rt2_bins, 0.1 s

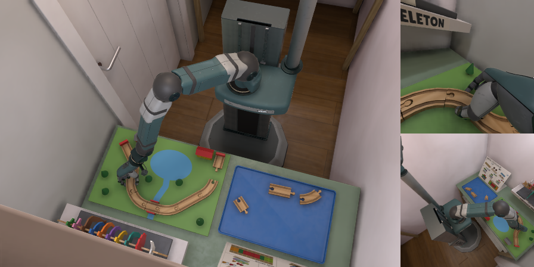R 552 -385 814, 36 15 -92, 37 -93 -1, 24, tips 15 20 124, 15 72 125, 7 45 63. Base. Camera 798 168 2308, -34 -20 -92, -30 95 -9

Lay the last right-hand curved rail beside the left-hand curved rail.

0 129 128 128 128 128 129 232 128 128 128 128 128 128 128 128 128 128 128 128
